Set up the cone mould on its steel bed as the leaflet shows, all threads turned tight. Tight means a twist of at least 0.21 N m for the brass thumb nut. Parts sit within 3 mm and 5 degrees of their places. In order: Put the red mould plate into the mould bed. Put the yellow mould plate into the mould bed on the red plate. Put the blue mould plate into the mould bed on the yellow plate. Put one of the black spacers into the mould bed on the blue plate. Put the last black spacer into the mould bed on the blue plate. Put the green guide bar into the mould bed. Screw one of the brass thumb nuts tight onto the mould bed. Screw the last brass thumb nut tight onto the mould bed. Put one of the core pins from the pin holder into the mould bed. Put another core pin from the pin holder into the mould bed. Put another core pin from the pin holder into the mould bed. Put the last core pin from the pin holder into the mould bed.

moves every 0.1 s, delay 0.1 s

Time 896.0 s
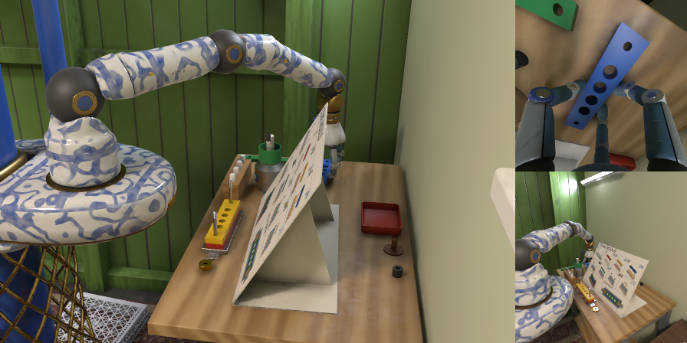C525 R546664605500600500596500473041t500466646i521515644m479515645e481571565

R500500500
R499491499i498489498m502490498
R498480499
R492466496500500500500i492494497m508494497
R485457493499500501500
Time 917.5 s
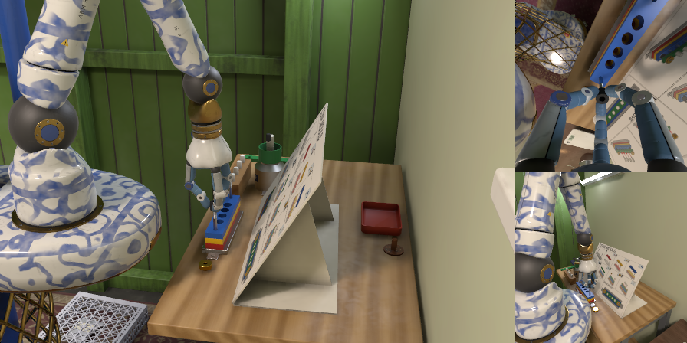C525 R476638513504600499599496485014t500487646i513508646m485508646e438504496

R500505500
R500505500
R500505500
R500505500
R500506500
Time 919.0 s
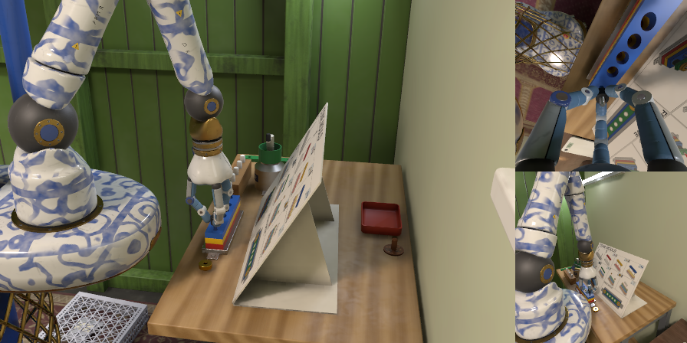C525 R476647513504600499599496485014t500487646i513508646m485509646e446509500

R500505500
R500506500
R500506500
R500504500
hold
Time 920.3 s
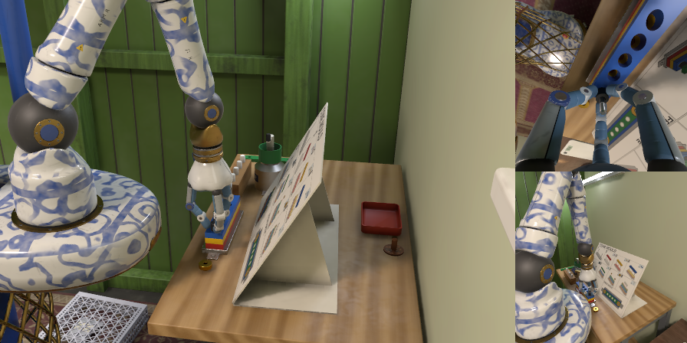C525 R476650513504600500599496485019t500485646i515509646m483510646e448510501

Rt500493500i505503500m495503500
Ri504502501
Rt500495500m498501500
hold
Rm501499501
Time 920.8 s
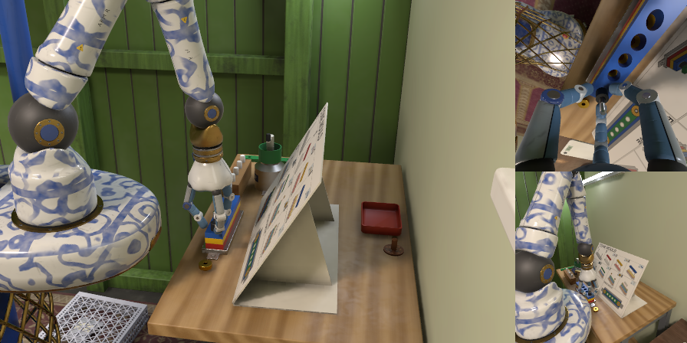C525 R476650513504600500599496485030t500477646i519511647m479512646e449511501

R500499500
R500494500
R500485500
R503481503501499498500t500498500i502501500m499501500
R510483508503499496500
R516485516505499493500
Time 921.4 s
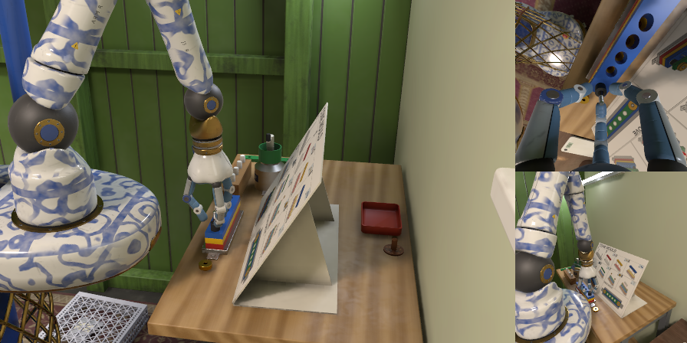C525 R477644514506600501599494486031t500476646i520512647m480512647e443507498

R521486524507499489500
R525485531509498486500
R528484534511497484500
R528485533511496484500
R526488531509497485500
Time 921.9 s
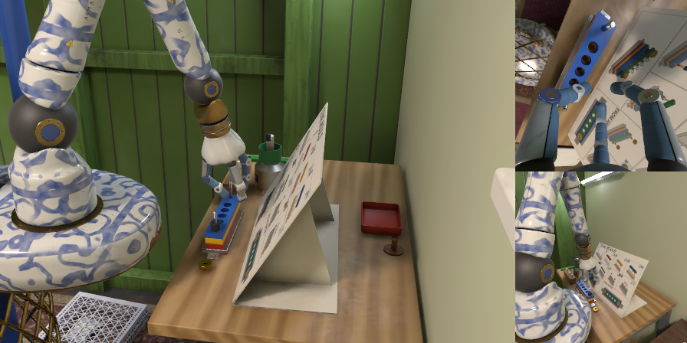C525 R491636529528595517596474487033t500475646i521512647m479512647e439505498

R522491526508498488500
R516495518506498491500
R510498509503499495500
R504499504
R500500501501500499500
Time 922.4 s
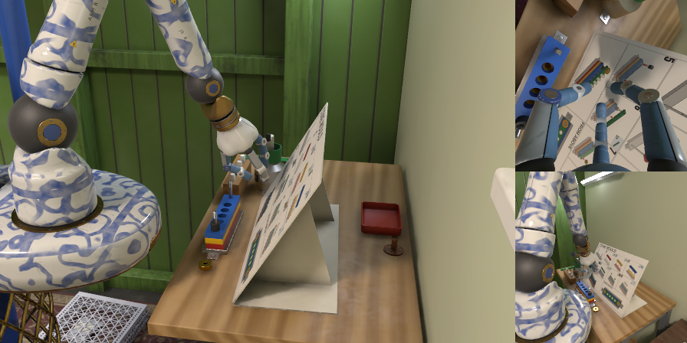C525 R500632540541587527591461487033t500475646i521512647m479512647e440506501

hold
hold
hold
B499501500
B498506500
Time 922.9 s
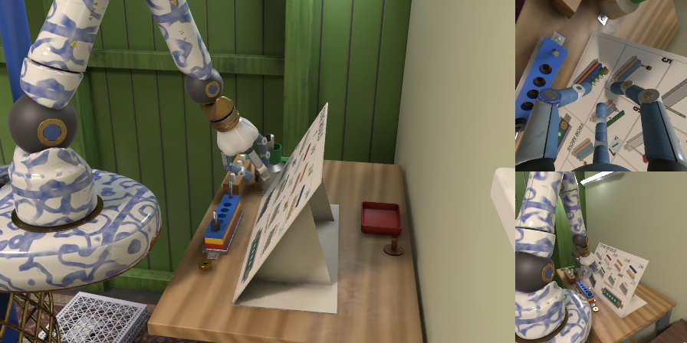C525 R500633540542586528591460487033t500475646i521512647m479512647e441507501

B495512500
B492519500
B490524500
B488529500
B486533500
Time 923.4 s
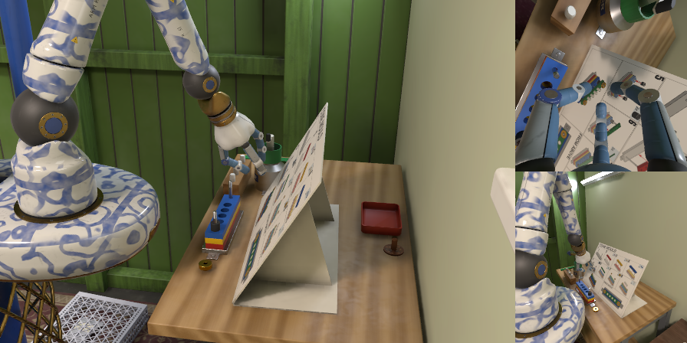C525 R497633551542586528591460487033t500475646i521512647m479512647e438507512

B485536500
B485537500
B484537500
B484537500
B486535500
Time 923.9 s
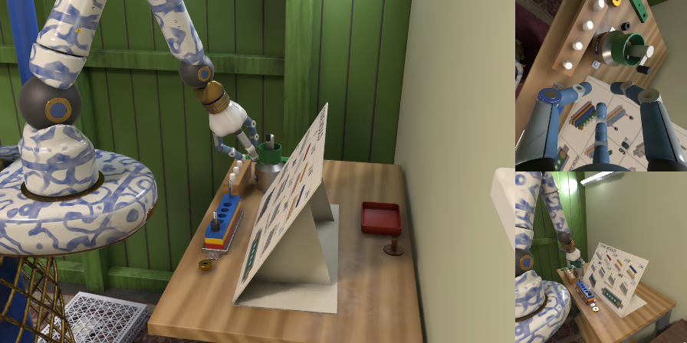C525 R492633572542586528591460487033t500475646i521512647m479512647e433507533

B487531500
B489527500
R500499499 B490523501
B493517501
B496510500
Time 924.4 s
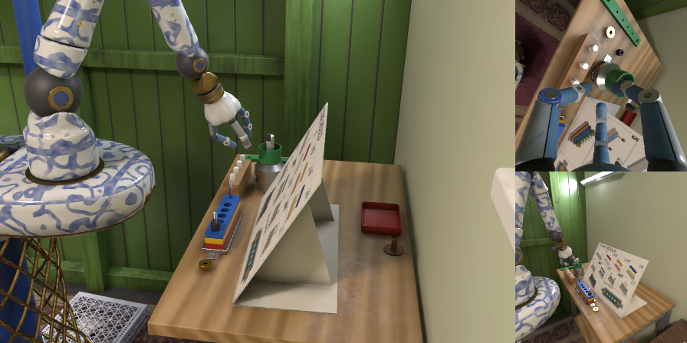C525 R489633587542586528591460487033t500475646i521512647m479512647e430507548

hold
hold
hold
hold
hold
R502498511499500499500
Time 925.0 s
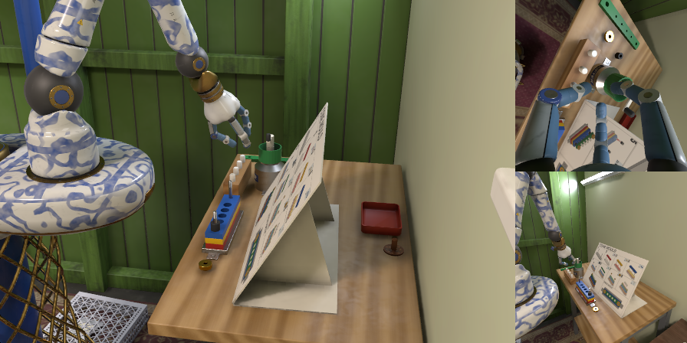C525 R489632588542586528591460487033t500475646i521512647m479512647e430507549

R504496525499499498500
R509496539499498499500
R516499546499497500500
R526507546497496502500
R533515540495496505500
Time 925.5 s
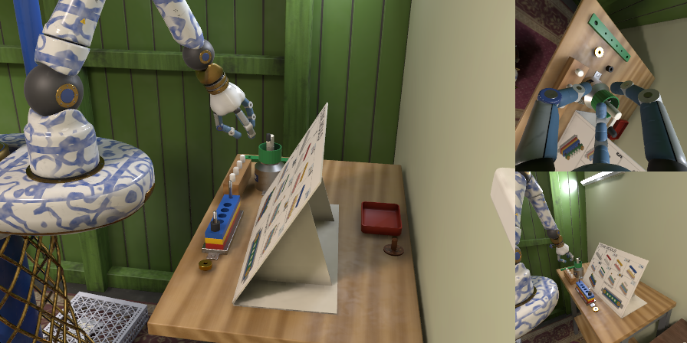C525 R493631603542586527591459490033t500475646i521512647m479512647e429510559

R539525527492497509500
R541533515490498513500
R536537502487499519500
R530537493486500523500
R521528491489501520500
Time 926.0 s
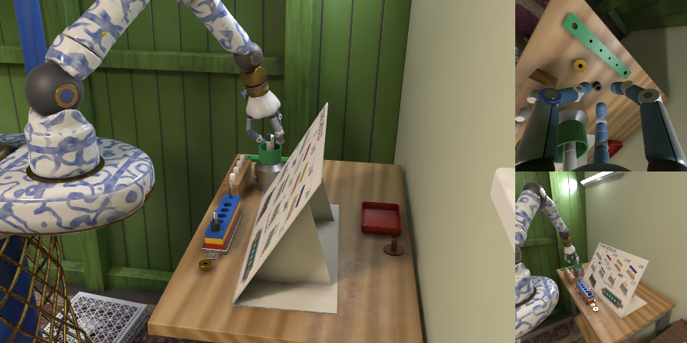C525 R513648614517598510599483500033t500475646i521512647m479512647e453537574

R512518492493501513500
R505508495496500506500
R502502499499500502500
hold
hold
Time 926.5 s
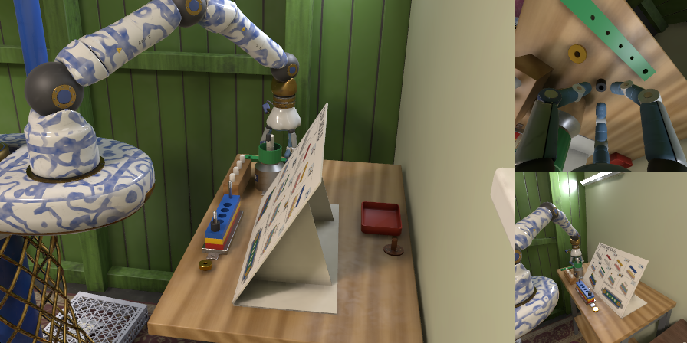C525 R517655611500600500600500500033t500475646i521512647m479512647e460548575

hold
R500508499
R500517499t500502500i497498500m503498500
R500518499t500505500i495497500m505497500
R500514500
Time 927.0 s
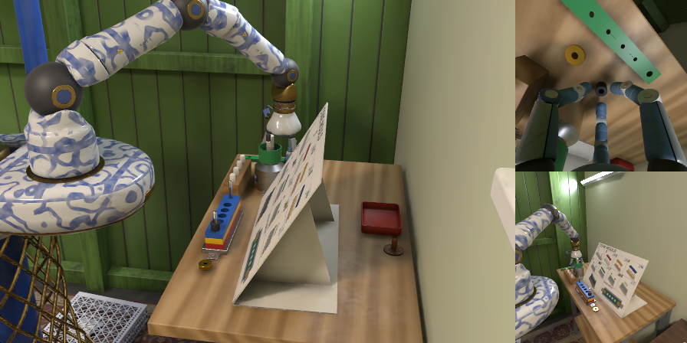C525 R517660611500600500600500500031t500476646i520512647m480512647e460550575

Rt500505500i495497500m505497500
R500502500t500505500i495497500m505497500
Rt500505500i495497500m505497500
Rt500505500i495497499m505497499
Rt500502499i496498498m504498498
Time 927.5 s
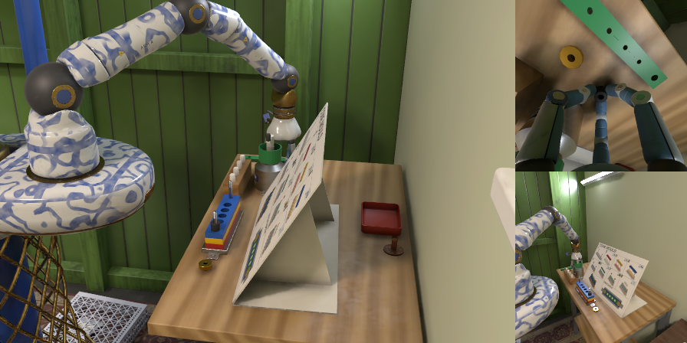C525 R517663611500600500600500500017t500483647i514508648m486508648e461552576

Rt500506497i491495495m509495495
Rt500509495i486492492m514492492
Rt500510495i486492492m514492492
hold
hold
